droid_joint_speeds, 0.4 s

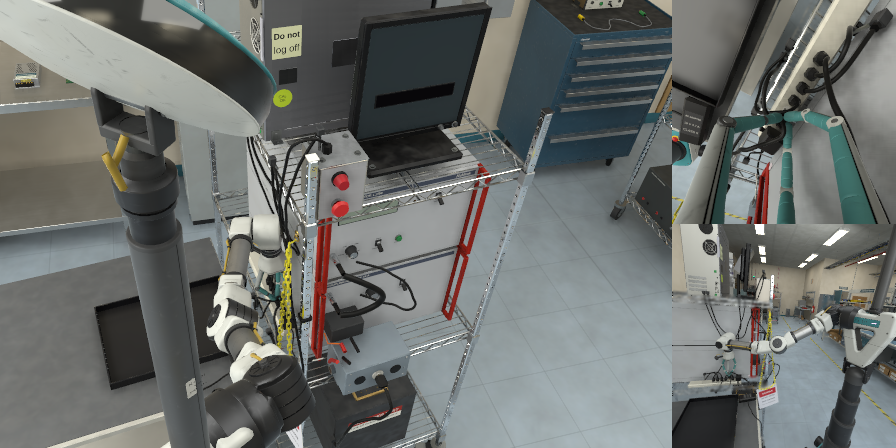R joints 54 16 52 42 -37 -86 66, 534 -644 115, -3 -9 -100, -36 -93 9, 6, tips 0 -9 199, 8 2 199, -5 10 199. Torso joints 531. Base. Camera -455 211 1608, 50 -55 -67, -70 -71 6

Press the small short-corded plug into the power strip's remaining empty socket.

[0.01, 0.04, -0.02, -0.11, 0.00, 0.06, 0.06, 1.00, 0.000, 0.023, -0.008, -0.028, -0.016, -0.010, 0.027, -0.017, -0.012, 0.000, 0.000, 0.000, 0.000]
